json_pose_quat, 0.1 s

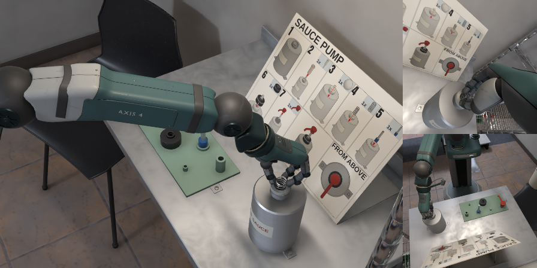R 746 -196 190, 0 0 -100, 95 -30 0, 12, tips 15 31 124, 23 55 124, 6 62 125. Camera 353 -771 1075, 24 62 -74, 94 -35 0
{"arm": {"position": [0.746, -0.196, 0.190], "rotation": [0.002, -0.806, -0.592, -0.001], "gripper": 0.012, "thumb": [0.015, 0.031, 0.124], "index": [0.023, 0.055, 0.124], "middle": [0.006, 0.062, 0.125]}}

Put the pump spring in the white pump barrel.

{"arm": {"gripper": 0.000, "thumb": [0.015, 0.037, 0.122], "index": [0.023, 0.054, 0.124], "middle": [0.006, 0.057, 0.123]}}
